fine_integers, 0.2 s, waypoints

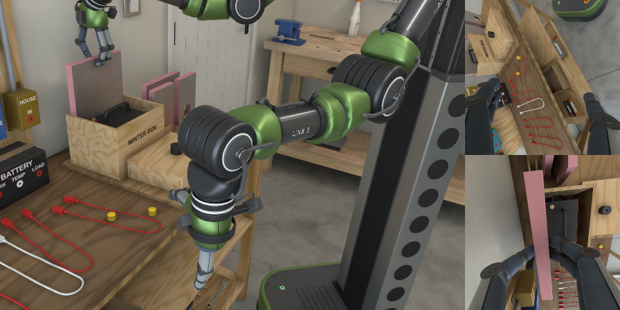R 765 -251 294, 0 -1 -100, -77 64 -1, 15, tips 0 -17 144, 12 15 146, -12 15 146. L 606 412 191, 10 -64 -76, -12 76 -64, 126, tips 0 75 145, 12 -74 147, -12 -74 147. Base. Camera 705 964 642, -25 -85 -47, -97 24 7
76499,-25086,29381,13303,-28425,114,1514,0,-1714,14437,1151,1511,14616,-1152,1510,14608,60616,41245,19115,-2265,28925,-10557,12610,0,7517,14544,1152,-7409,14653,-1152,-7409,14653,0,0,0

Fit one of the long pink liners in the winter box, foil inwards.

76522,-25055,27998,13323,-28465,186,23,0,-619,14035,1151,662,14282,-1152,666,14276,60614,41233,19115,-2263,28926,-10545,12610,0,7519,14542,1152,-7410,14652,-1151,-7410,14652,14,12,1
